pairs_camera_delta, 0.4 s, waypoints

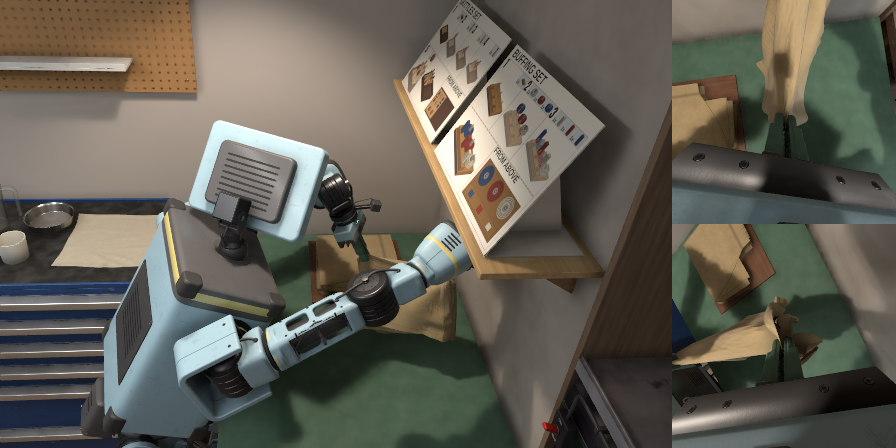R 292 121 1507, -20 57 79, 94 34 0, 4. L 75 82 1541, 40 78 48, -27 60 -75, 5. Base. Camera 1241, 4 -83 -56

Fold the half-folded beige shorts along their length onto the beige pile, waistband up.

R: position x=+0 y=+0 z=+0 grip=-2 | L: position x=+0 y=+0 z=+0 rotation rx=+0.0 ry=-0.1 rz=-0.1 grip=+2
